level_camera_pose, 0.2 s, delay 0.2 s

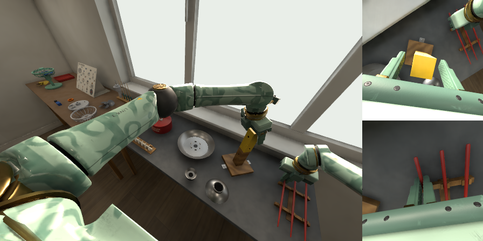R 494 589 256, 1 100 3, 78 1 -63, 5. L 304 373 349, 35 93 7, 18 1 -98, 70. Base. Camera 1394, 0 65 76, 100 0 0
R624647314501600503578501437005 L576593337535593507518501402070 B500500500

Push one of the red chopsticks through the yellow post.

R615632306502600501592498462000 L566578344539592499497500400110
